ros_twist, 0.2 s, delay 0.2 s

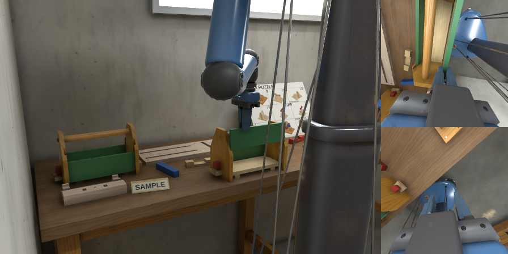R 291 -222 157, 14 1 -99, -13 -99 -3, 46. L 225 147 191, 1 -1 -100, -93 -37 0, 9. Base. Camera -817 426 457, 97 -9 -24, -9 -100 0

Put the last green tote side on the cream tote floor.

right_twist: {linear: {x: 0.000, y: 0.000, z: 0.000}, angular: {x: 0.00, y: 0.00, z: 0.00}}
right_gripper: {position: 0.046}
left_twist: {linear: {x: -0.005, y: -0.003, z: -0.126}, angular: {x: 0.00, y: 0.00, z: 0.00}}
left_gripper: {position: 0.000}
cmd_vel: {linear: {x: 0.000, y: 0.000}, angular: {z: 0.00}}
